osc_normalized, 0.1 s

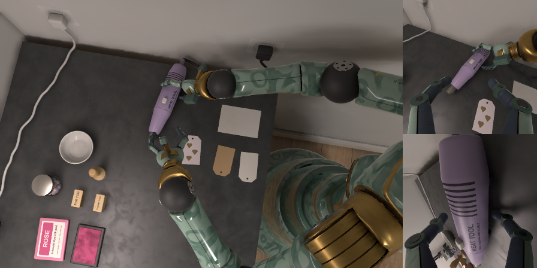R 502 208 31, 51 49 -70, -62 -35 -70, 53, tips 0 -32 96, 0 31 97. L 398 287 140, 76 -31 -57, -38 -92 0, 44, tips 0 28 96, 0 -27 97. Camera 223 310 954, 15 -10 -98, -58 -81 -1

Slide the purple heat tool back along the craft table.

[0.000, 0.000, 0.000, 0.000, 0.000, 0.000, -0.03, 0.000, 0.018, 0.000, 0.000, -0.017, 0.000, 0.000, 0.000, 0.000, 0.000, 0.000, 0.000, -0.06, 0.000, 0.000, 0.000, 0.000, 0.000, 0.000]
